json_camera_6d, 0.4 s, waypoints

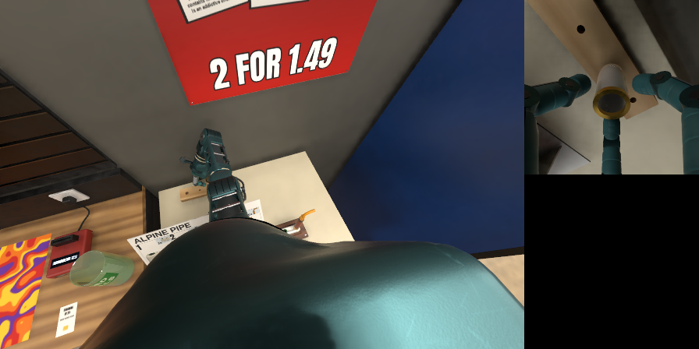R -240 25 866, 0 50 87, 75 -58 33, 46, tips 0 -31 152, 27 16 152, -27 15 152. Base. Camera 856, 0 -50 -87
{"arm": {"position": [-0.240, 0.025, 0.866], "rotation": [-0.666, -0.646, 0.372, 0.746, -0.577, 0.332], "gripper": 0.046, "thumb": [0.000, -0.031, 0.152], "index": [0.027, 0.016, 0.152], "middle": [-0.027, 0.015, 0.152]}, "base": [0.000, 0.000, 0.000]}

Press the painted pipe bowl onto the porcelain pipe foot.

{"arm": {"position": [-0.240, 0.026, 0.866], "rotation": [-0.666, -0.646, 0.373, 0.746, -0.577, 0.332], "gripper": 0.039, "thumb": [0.000, -0.027, 0.152], "index": [0.023, 0.014, 0.152], "middle": [-0.023, 0.013, 0.152]}, "base": [0.000, 0.000, 0.000]}
